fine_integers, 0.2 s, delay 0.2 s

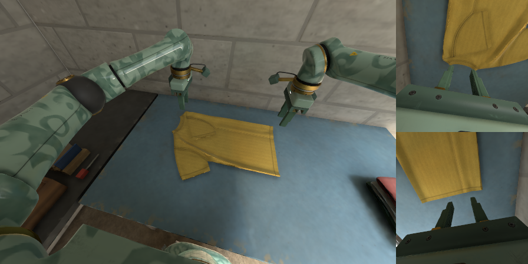R 607 -193 946, -1 1 -100, 100 -1 -1, 40. L 609 188 944, 1 0 -100, -100 -1 -1, 39. Base. Camera 172 19 1298, 64 16 -76, 24 -97 0
60719,-19341,94561,-22246,-22025,-15,4035,60857,18791,94387,-22237,22091,-33,3884,0,0,0

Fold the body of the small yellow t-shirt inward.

59691,-19338,94583,-22245,-22022,-15,4035,59510,18308,94372,-22238,22091,-34,3884,-5,0,0
